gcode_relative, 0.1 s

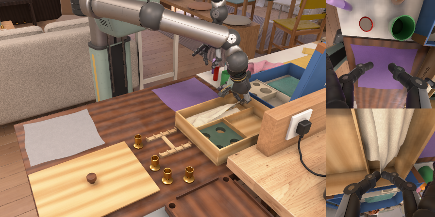R 690 57 872, -5 44 -90, -97 18 14, 0, tips 0 -8 144, 23 102 129, 0 8 144, -23 102 130. L 452 161 925, -2 -9 -100, 97 -26 0, 30, tips 0 25 144, 23 -102 129, 0 -23 147, -23 -102 129. Base. Camera 1177 -901 1505, -58 60 -55, 72 70 0

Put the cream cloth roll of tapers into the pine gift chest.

T1 G91 G1 X0.0 Y0.0 Z0.0 A0.0 B-0.1 C0.0 S0.0
